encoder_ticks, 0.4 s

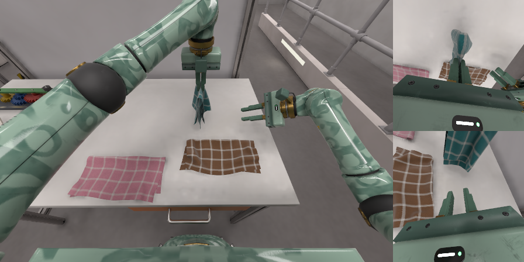R joints 34 38 -17 103 109 -84 -57, 531 -179 951, 32 78 -54, 86 0 51, 24. L joints 93 -6 -62 48 117 -136 100, 583 -14 1033, 0 -1 -100, -1 -100 1, 3. Torso joints 303. Base. Head 0 52. Camera 155 0 1331, 62 0 -79, 0 -100 0
2433,2483,1857,3220,3286,1098,1405,24,3109,1978,1348,2599,3383,501,3188,3,303,0,0,2048,2049,2639

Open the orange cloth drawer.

2433,2483,1857,3220,3286,1098,1405,24,3109,1978,1348,2599,3383,501,3188,5,303,0,0,2048,2048,2639
